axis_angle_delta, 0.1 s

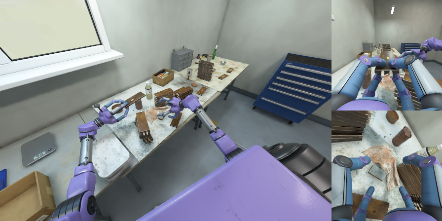R 698 -332 109, 66 40 -64, 52 -86 0, 125, tips 0 -72 179, 73 0 179, 0 72 179, -72 0 179. L 748 -46 232, 33 -93 15, -70 -14 70, 16, tips 0 19 175, 17 2 174, -1 -17 174, -18 0 175. Head -26 44. Camera 94 -37 734, 65 -32 -69, -45 -90 0

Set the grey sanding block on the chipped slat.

right position: 0.0 -0.3 -0.6; rotation: -0.65 0.29 -0.70 0.2; gripper: 12.5; thumb: 0.0 0.0 0.0; index: -0.1 0.0 0.0; middle: 0.0 0.0 0.0; ring: 0.0 0.0 0.0
left position: 0.0 0.0 0.0; rotation: 0.82 0.22 0.53 0.1; gripper: 0.1; thumb: 0.0 -1.0 -0.6; index: -1.3 -0.8 -0.8; middle: 0.6 1.4 -0.9; ring: 1.5 0.8 -1.0
